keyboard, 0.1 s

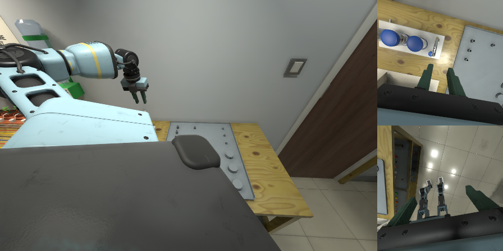R 292 260 -139, 0 100 0, 41 0 -91, 110. L -254 323 602, 0 99 14, 100 0 -5, 32. Base. Head 66 39. Camera 608, 0 63 77, 100 0 0

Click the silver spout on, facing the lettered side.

L> d2 f5 s7
